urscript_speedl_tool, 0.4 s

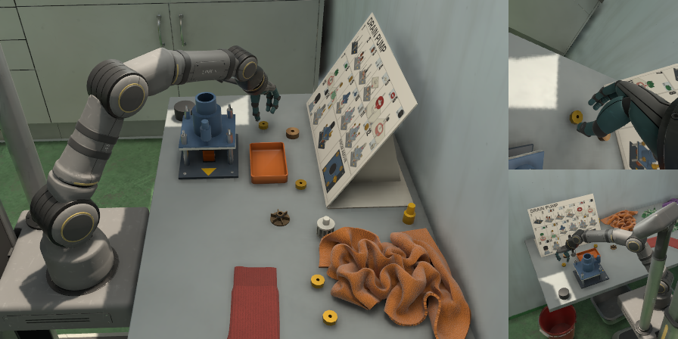R 16 759 1156, 0 100 0, 62 0 79, 37, tips 13 14 105, 18 64 105, 3 64 105. Base. Camera 809, -1 63 77, 100 1 0

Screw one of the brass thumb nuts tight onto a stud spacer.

speedl(in_tool([0.002, 0.002, 0.041, 0.00, 0.00, 0.00]), a=5)
rq_move(138)
set_thumb([0.000, 0.000, 0.000])
set_index([0.000, 0.000, 0.000])
set_middle([0.000, 0.000, 0.000])
set_base([0.000, 0.000, 0.000])
